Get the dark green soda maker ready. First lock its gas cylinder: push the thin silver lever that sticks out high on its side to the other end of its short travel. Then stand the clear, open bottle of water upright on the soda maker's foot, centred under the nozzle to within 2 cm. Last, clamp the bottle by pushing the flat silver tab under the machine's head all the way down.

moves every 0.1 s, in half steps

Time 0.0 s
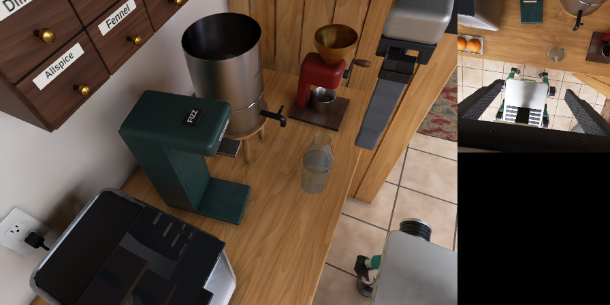C554 R547583319500600500547500589128e622523274

R500500500500500500460
R494500504502496500460
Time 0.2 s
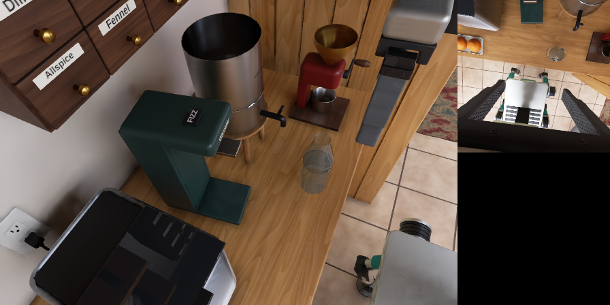C554 R547583319500600500546500589105e622523274

R485502511506488502460
R471504522510478505460
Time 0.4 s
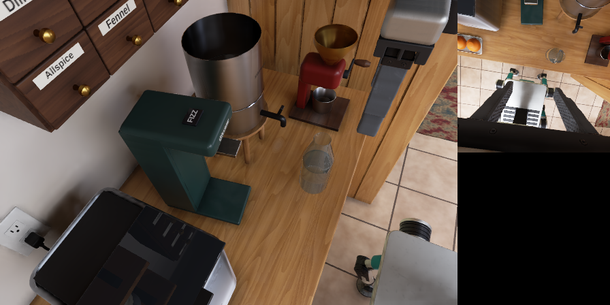C554 R545583320499600502543499590072e621523274

R458508531516470505460
R450508537520464505460
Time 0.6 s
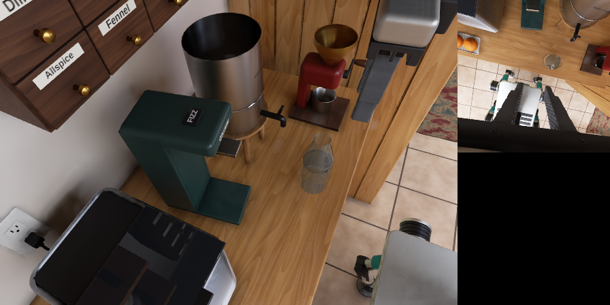C554 R542584322498600506535495593032e620524275

R444508539522460507460
R441508540522458507478
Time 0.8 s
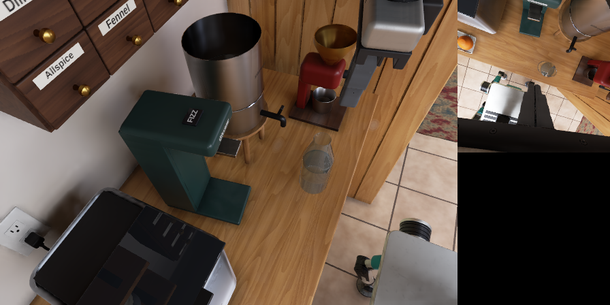C554 R537585326495599511524490596000e618524275

R441508542522458507500
R439508542522458507500
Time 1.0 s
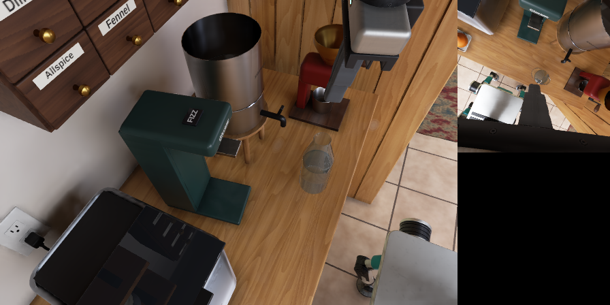C554 R533585329492598516513485598000e616525276

R439506542521458509500
R439506540521458509500
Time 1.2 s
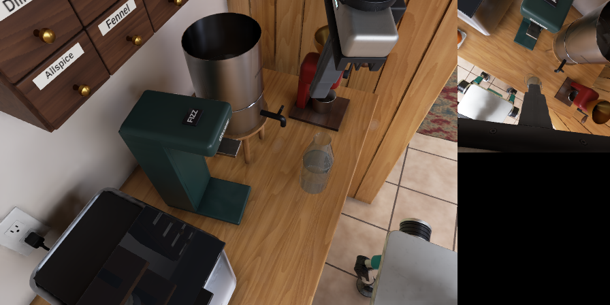C554 R528586333487597521501479598000e615525277

R441508540521458509500
R441508540521458509500
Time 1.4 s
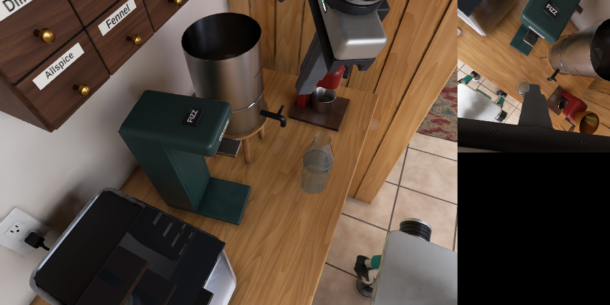C554 R523587336482595525490473596000e614526278

R439508540522458507500
R439506540524458507500
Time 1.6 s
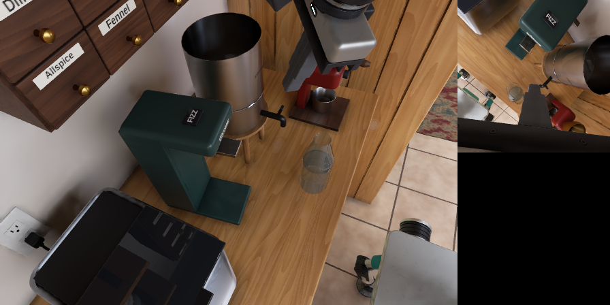C554 R518587339477593528480467592000e613526279

R439506540524458507500
R440506538521458509500
